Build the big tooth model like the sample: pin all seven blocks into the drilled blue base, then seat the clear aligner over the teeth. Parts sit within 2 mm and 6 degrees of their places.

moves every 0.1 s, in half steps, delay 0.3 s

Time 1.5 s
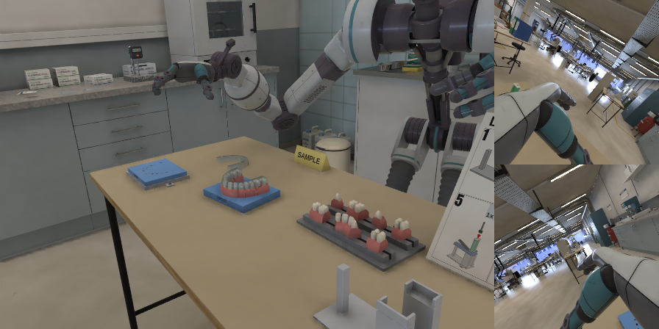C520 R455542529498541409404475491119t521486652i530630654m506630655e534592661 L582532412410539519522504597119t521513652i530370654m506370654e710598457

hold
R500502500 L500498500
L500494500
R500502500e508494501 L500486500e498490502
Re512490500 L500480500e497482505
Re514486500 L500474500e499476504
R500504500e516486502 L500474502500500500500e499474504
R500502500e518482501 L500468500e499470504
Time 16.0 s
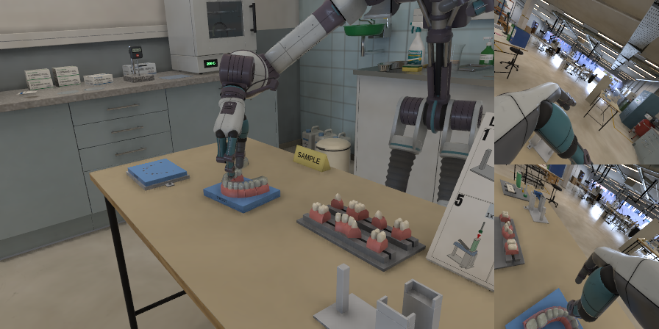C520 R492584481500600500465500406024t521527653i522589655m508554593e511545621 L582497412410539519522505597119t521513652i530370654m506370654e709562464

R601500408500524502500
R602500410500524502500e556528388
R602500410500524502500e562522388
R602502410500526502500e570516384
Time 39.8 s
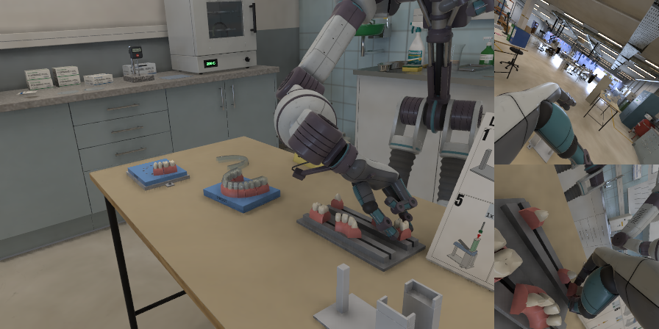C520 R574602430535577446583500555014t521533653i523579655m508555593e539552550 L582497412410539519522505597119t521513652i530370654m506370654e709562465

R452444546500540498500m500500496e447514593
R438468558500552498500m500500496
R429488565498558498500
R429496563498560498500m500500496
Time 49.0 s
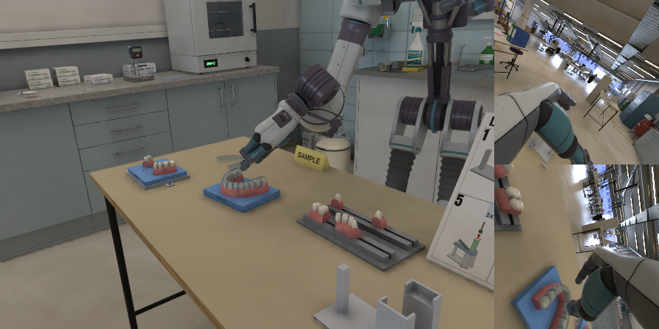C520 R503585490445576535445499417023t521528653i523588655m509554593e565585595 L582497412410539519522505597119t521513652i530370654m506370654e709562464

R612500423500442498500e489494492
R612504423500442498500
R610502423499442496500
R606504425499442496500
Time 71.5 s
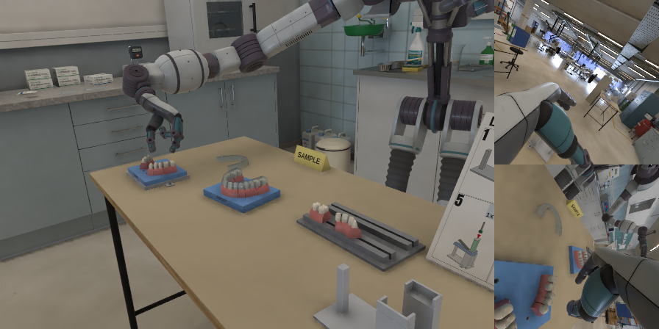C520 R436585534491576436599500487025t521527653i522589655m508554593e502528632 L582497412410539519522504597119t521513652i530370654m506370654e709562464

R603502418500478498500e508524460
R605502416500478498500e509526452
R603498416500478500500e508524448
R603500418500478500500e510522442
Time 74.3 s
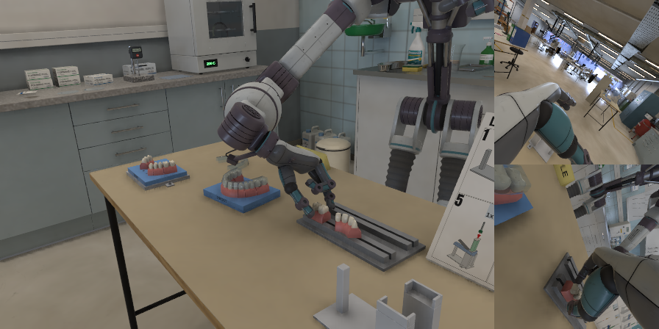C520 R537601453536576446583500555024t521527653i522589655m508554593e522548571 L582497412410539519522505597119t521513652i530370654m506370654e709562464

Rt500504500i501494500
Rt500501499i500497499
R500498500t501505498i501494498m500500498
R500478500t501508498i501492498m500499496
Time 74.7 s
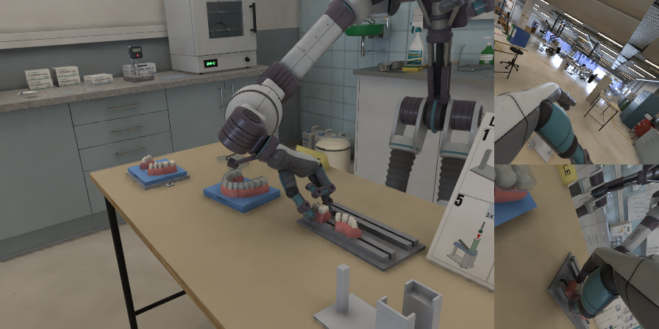C520 R537603453536576446583500555014t521533654i523582655m508554593e523549571 L582497412410539519522505597119t521513652i530370654m506370654e709562464

R498452502t501509498
R484430515500504500500m500500496e474480526
R469426533500512500500i501492498m500500496e465482550
R442442557500520498500m500500496e462490581
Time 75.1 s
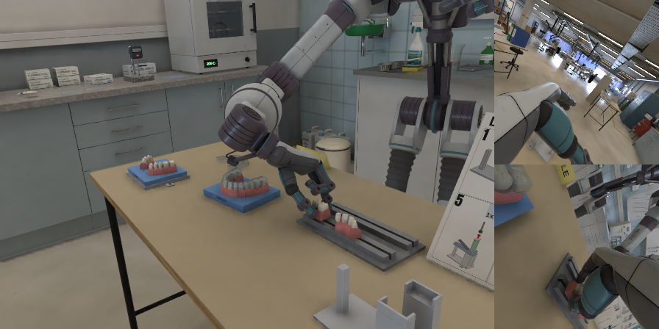C520 R537599453536576446583500555013t521534653i523580655m508554590e522549571 L582497412410539519522504597119t521513652i530370654m506370654e709562464

R424468576500526498500m500500496e465498602
R410488588500532498500e469500618
R406494591498534498500m500500496e476496623
R405500593500534498500e482492620
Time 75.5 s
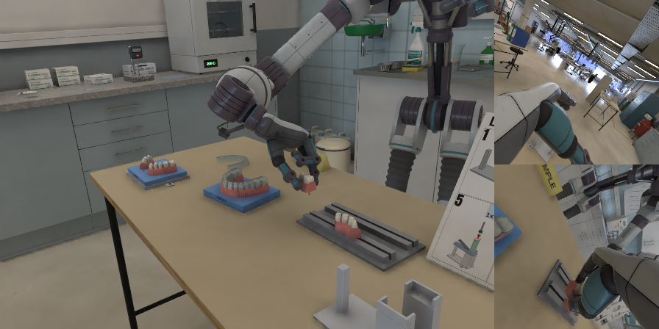C520 R528586462529577443589500545013t522534653i523580655m509554585e515545582 L582497412410539519522504597119t521513652i530370654m506370654e709562464

R405500593500534498500m500501497e487488615
R405500593500534500500e491484613
R404500591498534500500e494478608
R406502591498534500500m500501499
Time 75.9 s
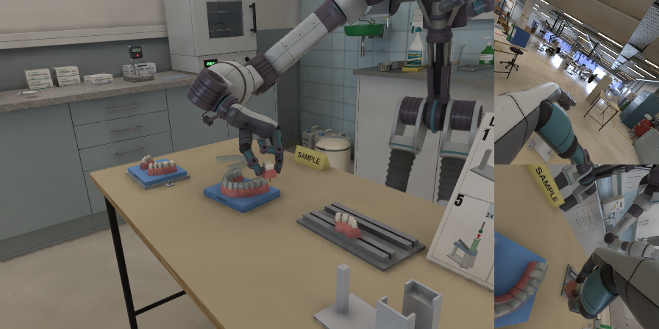C520 R507585482514577437598500522013t522534653i523580655m509554581e510544607 L582497412410539519522505597119t521513652i530370654m506370654e709562464

R406500591500534500500
R406500591500534500500
R406500591500534500500e503466587
R406502591500534500500e504462582
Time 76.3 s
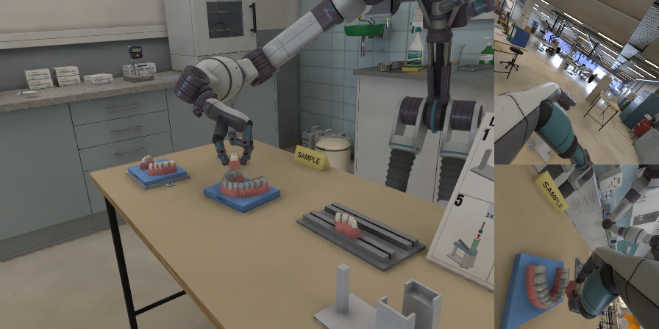C520 R486585502497576435600500496013t522534653i523580655m509556579e509540631 L582497412410539519522505597119t521513652i530370654m506370654e709562464

R404500589500534500500e507464574
R404500589498536500500e508464568
R406500589500536502500
R406500589500534502500
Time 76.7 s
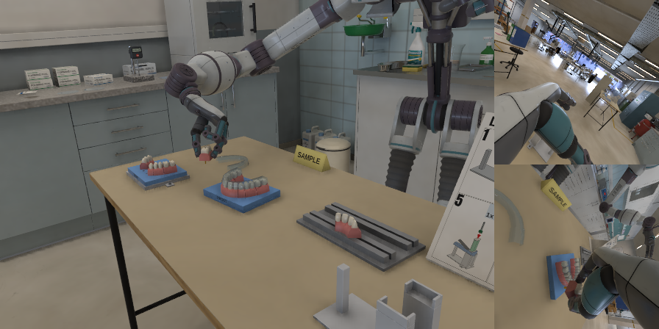C520 R466585522481577438596500471014t522534653i523580655m509556579e510533649 L582497412410539519522504597119t521513652i530370654m506370654e709562464

R406500589500534500500
R408502589500534500500e507470544
R409504584500534502500e506470538
R420510573500530502500e506482523
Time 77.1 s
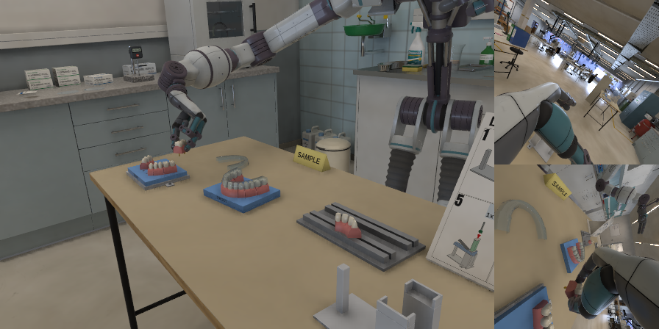C520 R445585542466576445585500447014t522534653i523580655m509556579e512526662 L582497412410539519522505597119t521513652i530370654m506370654e709561465

R434514560500524502500e506494513
R459522538500516502500e505504505
R481526519500508502500
R491516507500504502500
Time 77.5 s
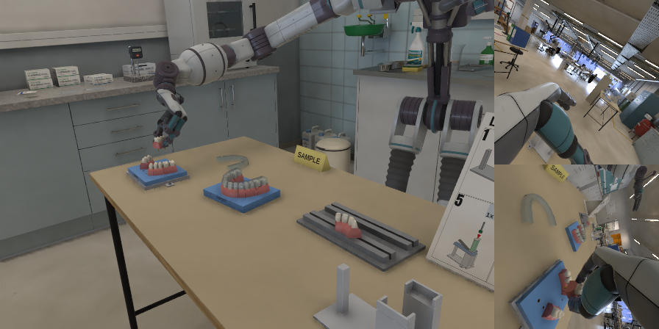C520 R426586559455576454571500429014t522534653i523580655m509556579e513521669 L582497412410539519522505597119t521513652i530370654m506370654e709561464

R496508503
hold
hold
hold
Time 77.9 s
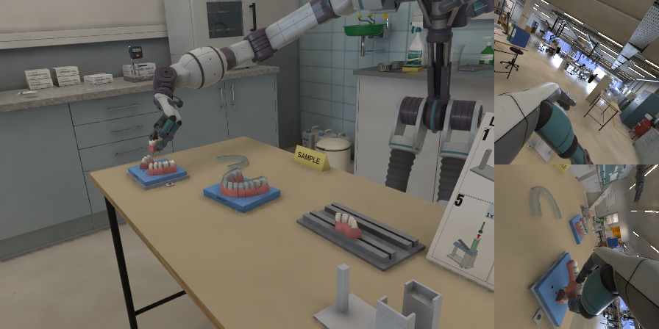C520 R421590564451576457567500425014t522534653i523580655m509556579e514522669 L582497412410539519522504597119t521513652i530370654m506370654e709562465

R502510502500500498500
R504520501
R502526502500498498500
R498526500
R500526498
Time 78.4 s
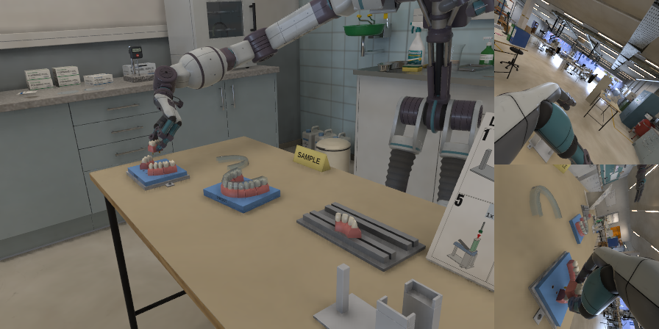C520 R421591564452576457566500425014t522534653i523580655m509556579e514523669 L582497412410539519522505597119t521513652i530370654m506370654e709561465

R500520498
R498512498
R500508498
R500510500
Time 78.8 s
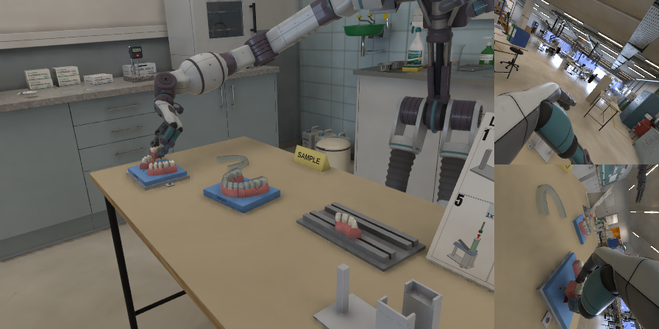C520 R422597564453577456567499426014t522534653i523580655m509556579e515527667 L582497412410539519522504597119t521513652i530370654m506370654e709561465

R500512500
hold
hold
hold
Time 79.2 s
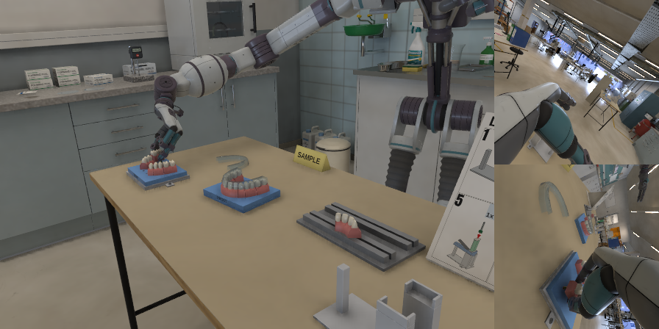C520 R421599564453577456567499426014t522534653i523580655m509556579e515528665 L582497412410539519522505597119t521513652i530370654m506370654e709561464

hold
R500508500
R500516500t501506499i501494498
Rt500502500i500498500
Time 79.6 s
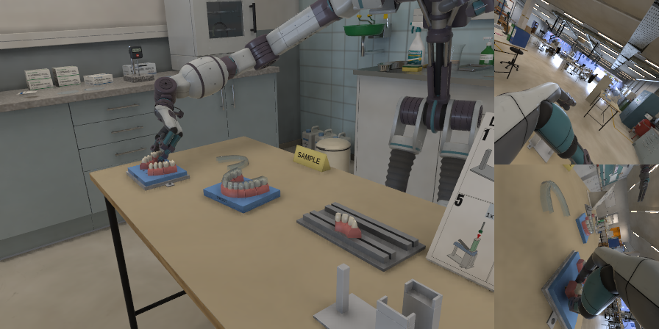C520 R421600564453577456567499426014t521534653i523580655m509556579e515529665 L582497412410539519522504597119t521513652i530370654m506370654e709561465

Rt500499500i500501500
hold
Rt500499500i500501500
Ri500501500
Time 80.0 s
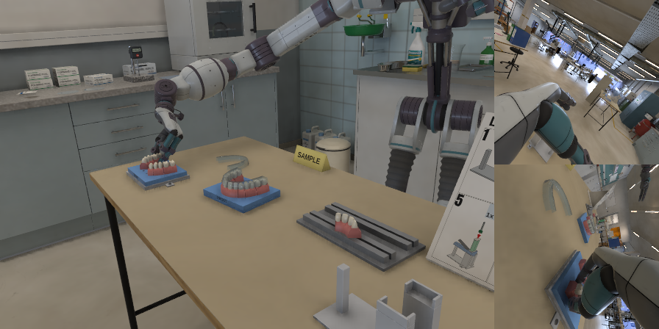C520 R421602564453577456567499426014t521534653i523580655m509556579e516530664 L582497412410539519522504597119t521513652i530370654m506370654e709562465

Rt500497500i499503500
Rt500494500i499506500m500499504
Rm500500507
Rt501498500m500500507
R500496500t500501500m500500505
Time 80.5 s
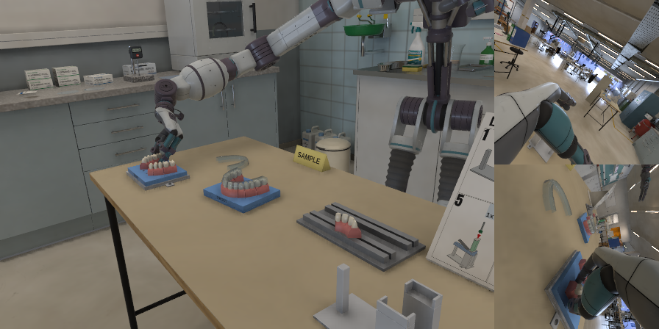C520 R421602564453577456567499426019t521531653i523584655m509556579e516530664 L582497412410539519522504597119t521513652i530370654m506370654e709561465

R500474500t500501500m500500503e494480511
R502450498t500501500i500499500m500500503e491466520
R516432485500496500500t500501500m500500503e489460522
R536430468500488500500m500500503e490466516
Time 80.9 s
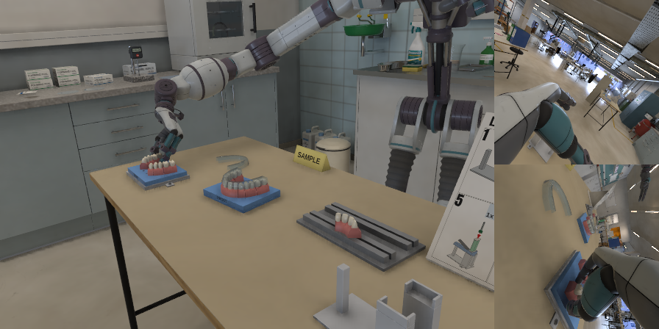C520 R422601564453577456567499426024t521528653i522588655m509555587e516530664 L582497412410539519522504597119t521513652i530370654m506370654e709562465

R558446445500480500500m500500503e490482501
R578470424500474498500e492500485
R592490409500470498500m500500502e494518473
R593496405498468500500e492526463
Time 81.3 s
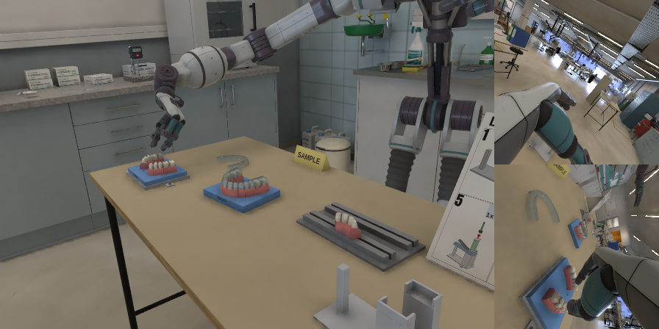C520 R427587559455576454571500430022t521529653i522588655m509555590e514522669 L582497412410539519522505597119t521513652i530370654m506370654e709562464

R595502407500468500500
R597500407500468498500
R597498405500468498500
R597500405500468498500e492534434
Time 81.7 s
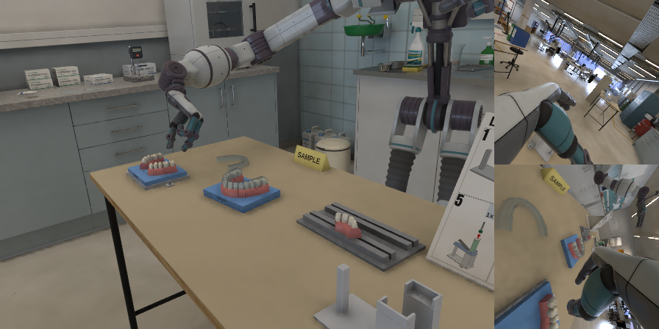C520 R446585539466576445585500447022t521529653i522588655m509555593e512524664 L582497412410539519522504597119t521513652i530370654m506370654e709562464

R595500405500468500500e491530428
R595500405500468500500e492534422
R595500405500468498500e495536416
R595500405500468500500e499534409
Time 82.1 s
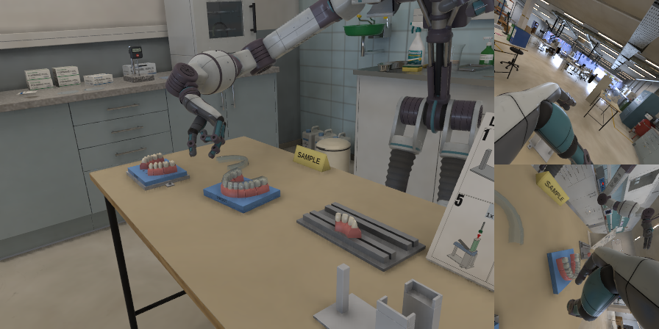C520 R468585518480576439595500468022t521529653i522588655m509555593e511532652 L582497412410539519522505597119t521513652i530370654m506370654e709562464

R595496403500468500500e502530405
R597502405500468500500e503528398
R597502405500470500500e506524394
R595498405500470500500e510520389
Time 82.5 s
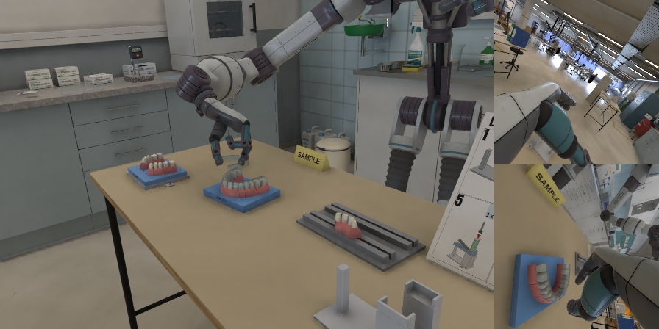C520 R489585497494576436600500492022t521529653i522588655m509555593e509539634 L582497412410539519522505597119t521513652i530370654m506370654e709562464

R595498405500468500500e513514385
R595502405502468500500e518512380
R596498401500470500500e524506375
R597498403500470500500e530500374
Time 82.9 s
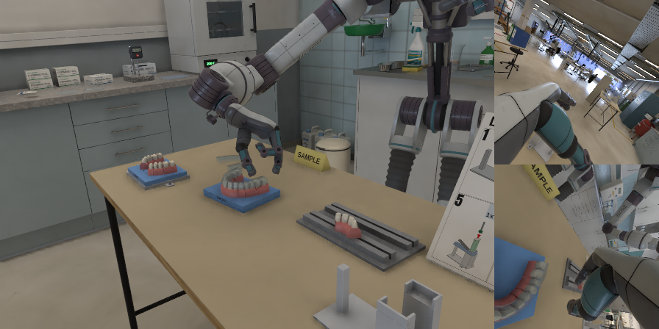C520 R510585476510576436599500515022t521529653i522588655m509555593e510545611 L582497412410539519522505597119t521513652i530370654m506370654e709561464

R595500405500470500500e534494374
R591504407500470500500e540488375
R581514419500474502500e542488389
R567520433500480502500e541488409
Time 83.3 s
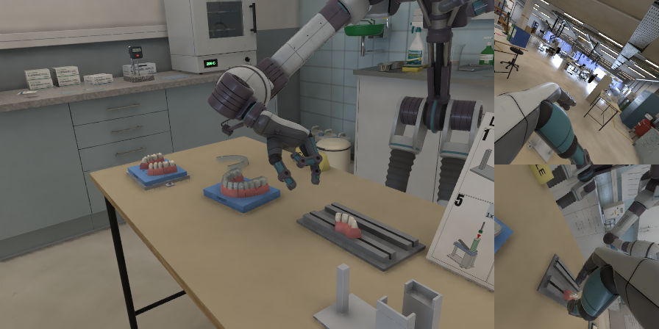C520 R531585455525576440593500538022t521529653i522588655m509555593e515546585 L582497412410539519522504597119t521513652i530370654m506370654e709561464

R542528457500486500500e532496441
R521528479
R505518493
R500504500500500502500
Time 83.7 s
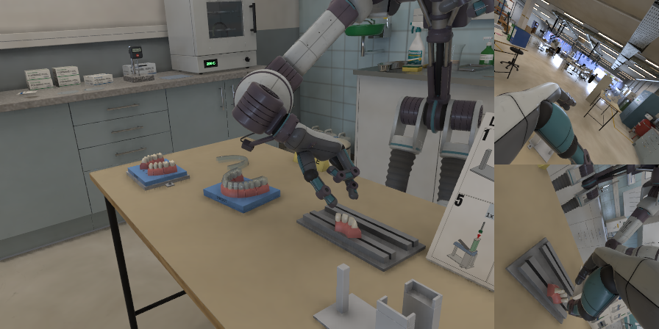C520 R548589439535576446584500554022t521529653i522588655m509555593e524544561 L582497412410539519522504597119t521513652i530370654m506370654e709561464

hold
hold
R502524500
R500544500
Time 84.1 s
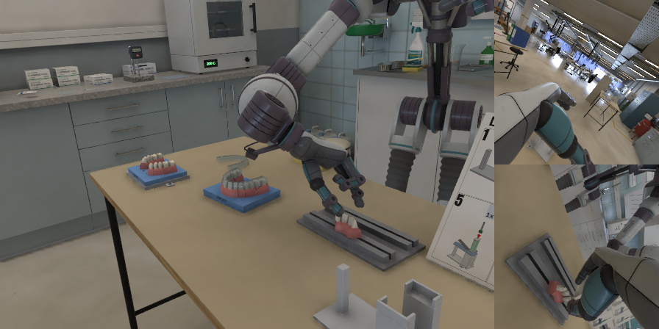C520 R549592437536576446583500556022t521529653i522588655m509555593e526544556 L582497412410539519522505597119t521513652i530370654m506370654e708562464

R500552500
R500542498t500501500i501496500
R500528500t500505500i501493500
Ri501493500
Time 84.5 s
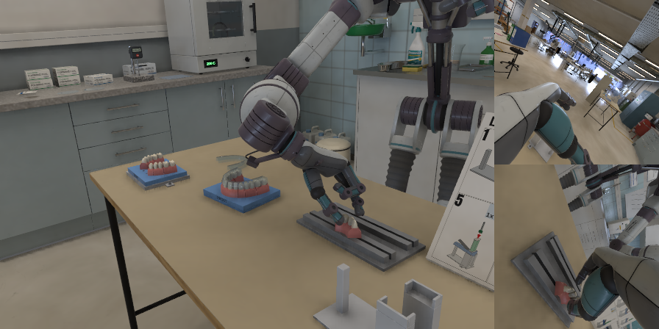C520 R549598437536576447583500556022t521529653i522588655m509555593e528545556 L582497412410539519522504597119t521513652i530370654m506370654e709562464

Rt500504500i501493500
R500500500t500504500i501493500
R500502500t500504500i501493500
Rt500501500i500497499
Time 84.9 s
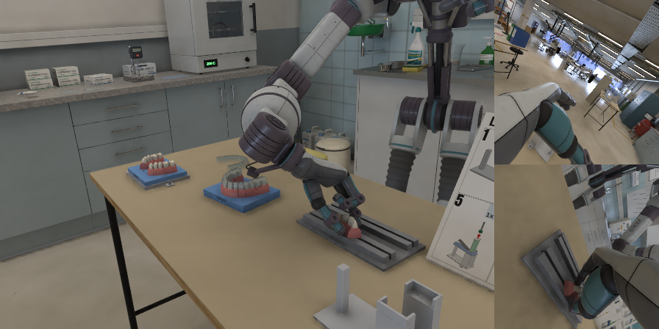C520 R549603437536576447583500556015t522533653i523581655m509555593e530547555 L582497412410539519522505597119t521513652i530370654m506370654e709562464

R500498500t500504499i500495498m500499498
R500478500t501508498i501491497m500499496
R498452502498502500500
R486430512498510500500t501509498i501491498m500500496e469488533
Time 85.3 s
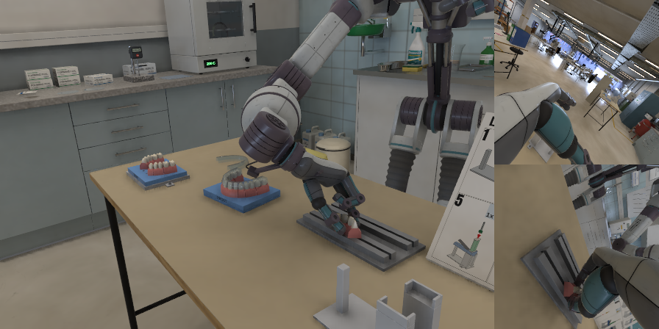C520 R549603437536576447583500556012t521533654i524577655m509555593e530547555 L582497412410539519522505597119t521513652i530370654m506370654e709562464

R470426527500522500500t501509498m500500496
R444440547500538498500m500500496
R427468566500550498500m500500496
R418488573500556498500
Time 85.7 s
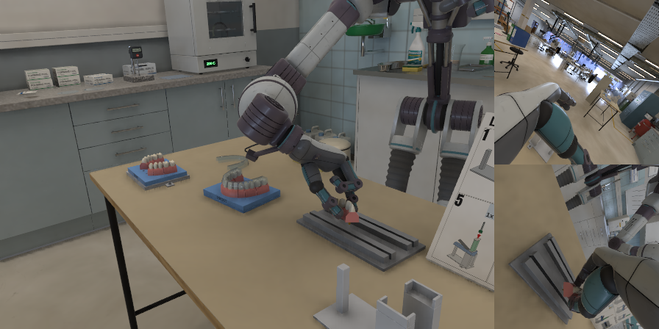C520 R547592439532577444586501551011t521534653i524576655m509554588e526546559 L582497412410539519522504597119t521513652i530370654m506370654e709562464

R416494571498558498500m500500496
R417500569498560498500e478512635
R417500569498560498500m500500497
R417500567498558498500m500501498
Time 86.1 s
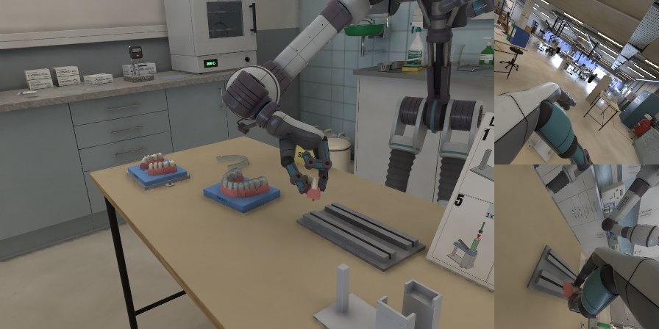C520 R531585452509577437599501516011t521534653i524576655m509554583e518549583 L582497412410539519522505597119t521513652i530370654m506370654e709562465

R417500567498558498500
R417502567500558500500
R417500567500558500500
R417500565498560500500
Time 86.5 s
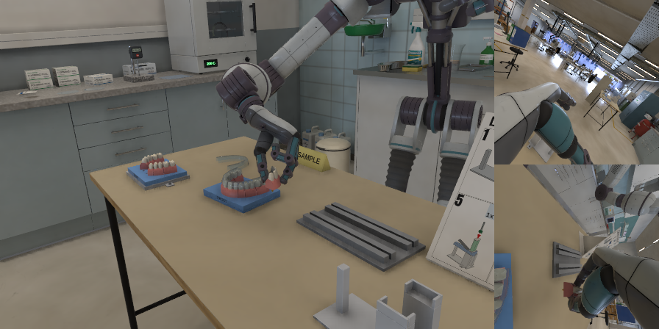C520 R512585467482577439596500471011t521534653i524576655m509555580e514550610 L582497412410539519522505597119t521513652i530370654m506370654e709562464

R416502563498560502500
R416500563500560502500
R416500561500560502500e525514547
R414502561500560502500e535528533
